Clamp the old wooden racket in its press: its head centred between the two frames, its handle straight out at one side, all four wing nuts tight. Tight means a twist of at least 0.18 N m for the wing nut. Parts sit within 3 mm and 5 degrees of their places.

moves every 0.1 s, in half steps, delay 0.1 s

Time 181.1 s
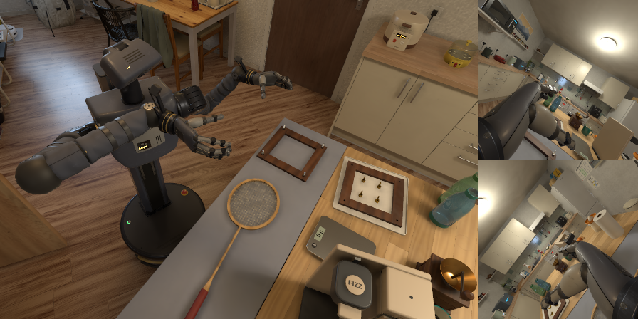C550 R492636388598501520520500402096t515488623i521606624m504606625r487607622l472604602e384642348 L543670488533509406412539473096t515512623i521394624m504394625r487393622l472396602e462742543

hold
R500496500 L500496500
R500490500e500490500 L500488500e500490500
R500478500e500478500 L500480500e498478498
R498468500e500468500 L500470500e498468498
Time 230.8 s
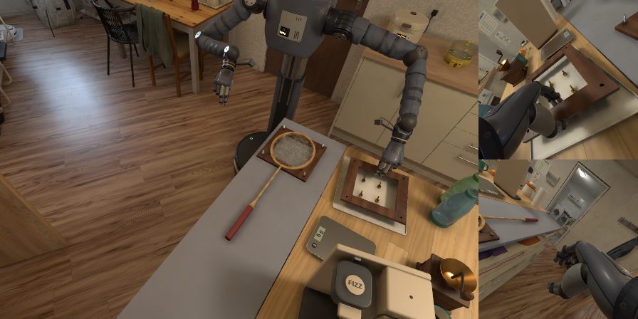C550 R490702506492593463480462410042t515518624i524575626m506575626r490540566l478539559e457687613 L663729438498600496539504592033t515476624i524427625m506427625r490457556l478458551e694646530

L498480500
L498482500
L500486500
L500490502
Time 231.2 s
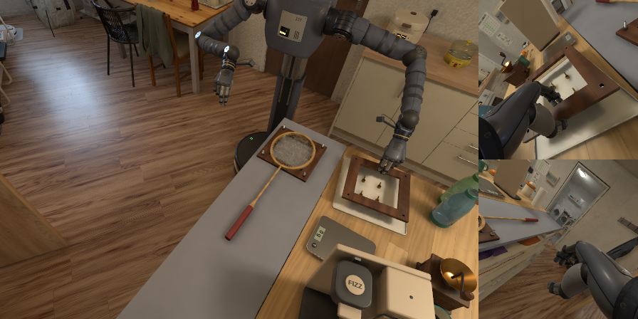C550 R490702506492593463480462410042t515518624i524575626m506575626r490540566l478539559e456687613 L663725438497600495539505592033t515476624i524427625m506427625r490457556l478459551e695648532

L500492500
hold
hold
hold
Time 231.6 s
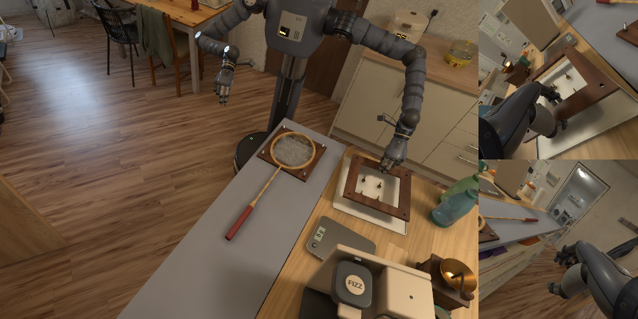C550 R490702506492593463480462410042t515518624i524575626m506575626r490540566l478539559e456687613 L663724438497600496539505592033t515476624i524427625m506427625r490457556l478459551e695648533

L482496513e504508511
L464496525498502500500e503524520
L449496535e504526526
L439494543498504500500e504518524
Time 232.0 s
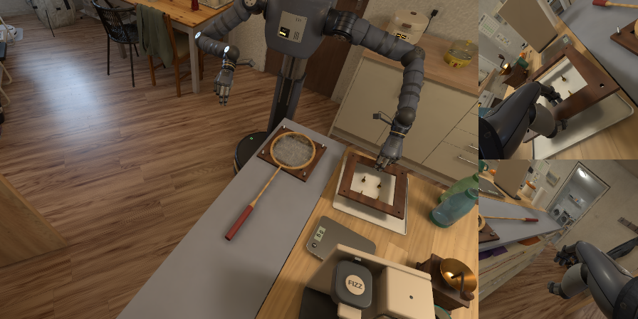C550 R490702506492593463480462410042t515518624i524575626m506575626r490540566l478539559e456687613 L658724441498600496540505592033t515476624i524427625m506427625r490457556l478459551e695650535

L430496551500506500500e504514524
L424496552498506502500e501516520
L431498547498504502500e498518513
L442496541e497516509
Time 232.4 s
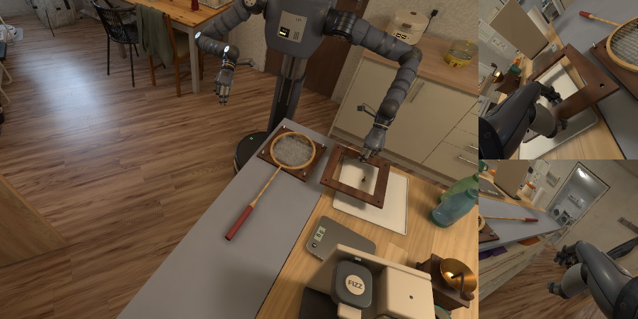C550 R490702506492593463480462410042t515518624i524575626m506575626r490540566l478539559e456687613 L642723452498600496543505590033t515476624i524427625m506427625r490457556l478459551e696653539

L455496532498502500500e497514507
L462498527498504500500e497512505
L458498528498504502500e496512501
L453498533500504502500e494516499
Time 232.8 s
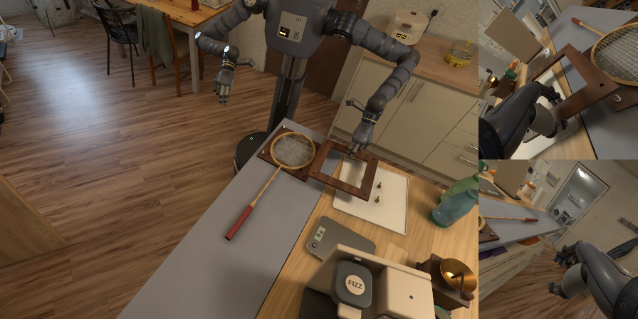C550 R490702506492593463480462410042t515518624i524575626m506575626r490540566l478539559e456687613 L632723459498600496545505589033t515476624i524427625m506427625r490457556l478459551e696656541

L444498538498504502500e491518497
L438498541498504502500e491518495
L446498538e491518493
L455496530498502500500t505464485i497522493m499523490e493518495
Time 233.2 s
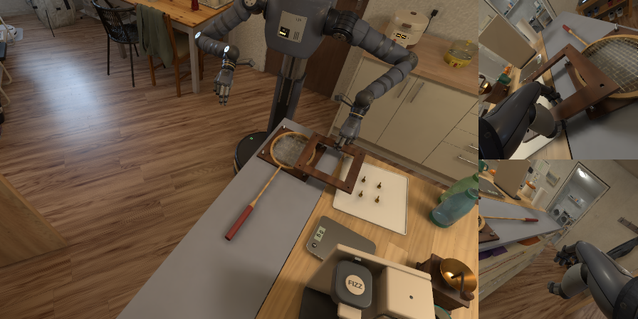C550 R490702506492593463480462410042t515518624i524575626m506575626r490540566l478539559e456687613 L620723467498600497547504588033t515476624i524427625m506427625r490457556l478459551e695659540

L460498527498504500500e491520495
L460498527498504502500
L451498535
L440498541498504502500
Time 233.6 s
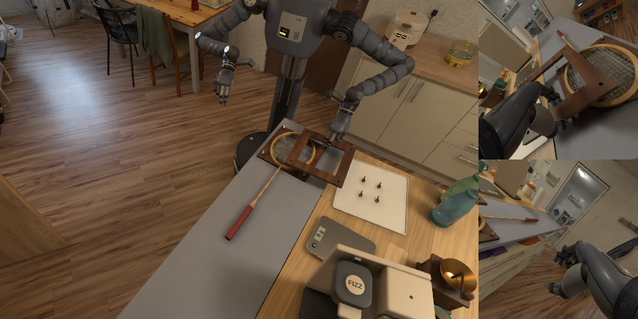C550 R490702506492593463480462410042t515518624i524575626m506575626r490540566l478539559e456687613 L611723474498600496549504587033t516476624i523427625m506428625r490457556l478459551e693663538

L429498547498506500500
L425498550500506500500
L431500547
L442504541498504502500
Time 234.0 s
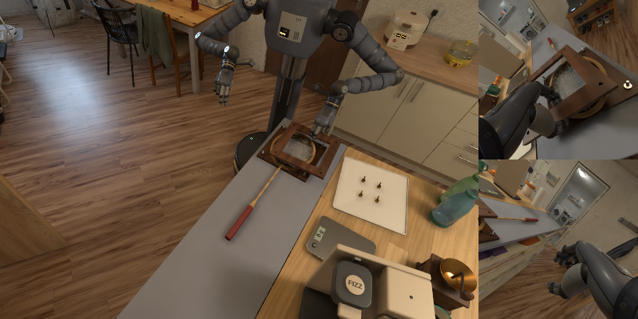C550 R490702506492593463480462410042t515518624i524575626m506575626r490540566l478539559e456687613 L595723484498600497552504585033t516476624i523427625m506428625r490457556l478459551e686675536

L458510530
L473514519
L487510508
hold
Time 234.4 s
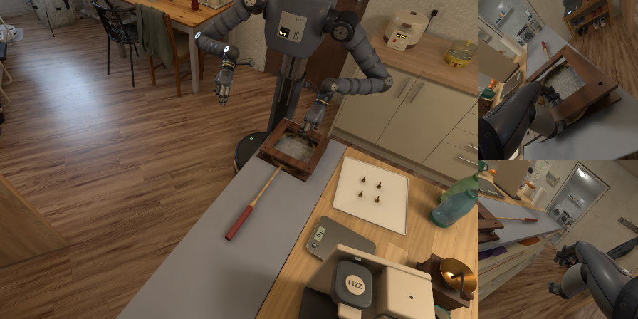C550 R490702506492593463480462410042t515518624i524575626m506575626r490540566l478539559e456687613 L587726490497600497553504585033t516476624i523427625m506428625r490457556l478459551e678686537

Lt503463486
hold
L500498502
L500500502498502500500
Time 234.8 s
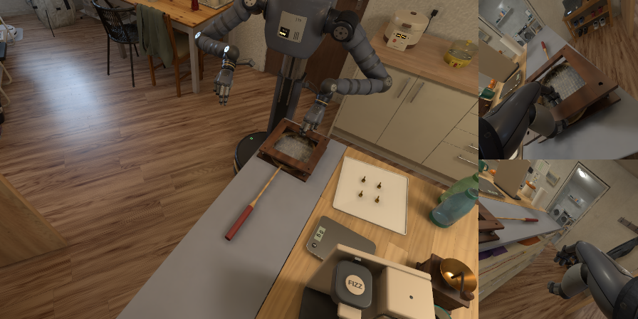C550 R490702506492593463480462410042t515518624i524575626m506575626r490540566l478539559e456687613 L587726490497600497553504585033t516476624i523427625m506428625r490457556l478459551e678686538

L500500500
L502502500498502500500
L502504500
L500504500498502500500
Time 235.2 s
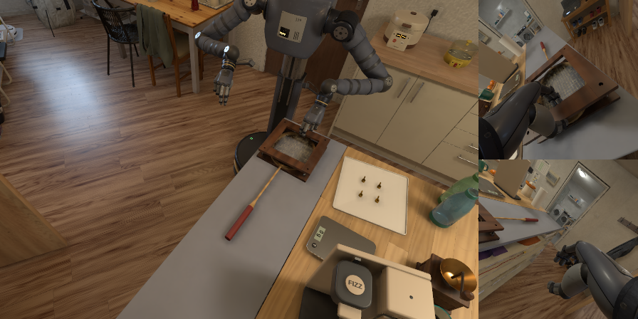C550 R490702506492593463480462410042t515518624i524575626m506575626r490540566l478539559e456687613 L587727490498600497555504584034t516476624i523428625m506428625r490457556l478459551e678686538

L500504500498504500500t502463486i499522494
hold
L500500500496502503500
L500500500
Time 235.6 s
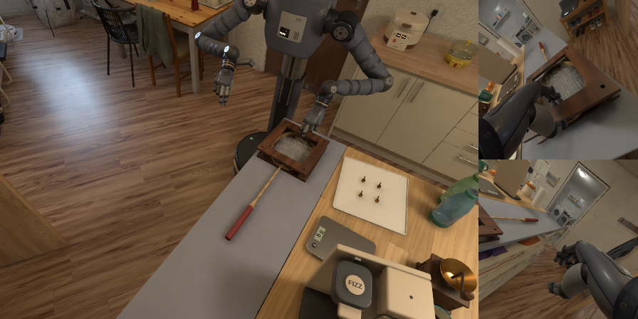C550 R490702506492593463480462410042t515518624i524575626m506575626r490540566l478539559e456687613 L587728490498600497556504583033t514477624i524429625m506428625r490457556l478459551e679686538

hold
hold
L500500500t506462486i497520494
L500502500
hold
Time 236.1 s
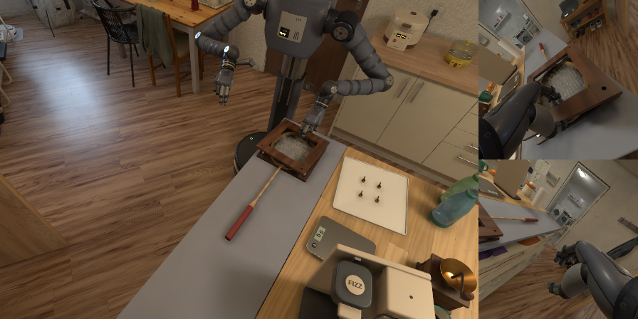C550 R490702506492593463480462410042t515518624i524575626m506575626r490540566l478539559e456687613 L587728489497600496556505582033t513477624i524429625m506428625r490457556l478459551e679685538

L500500502
L498500502498498500500
L498500500500496500500
L498500500500496500500
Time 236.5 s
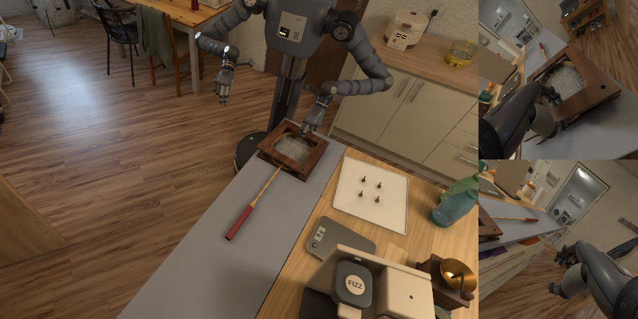C550 R490702506492593463480462410042t515518624i524575626m506575626r490540566l478539559e456687613 L587729489498600496556505583033t513477624i524429625m506428625r490457556l478459551e679686538

L500500500498496500500t507462485
L500500500498494500500
L500500498498494502500
L498500498498496502500
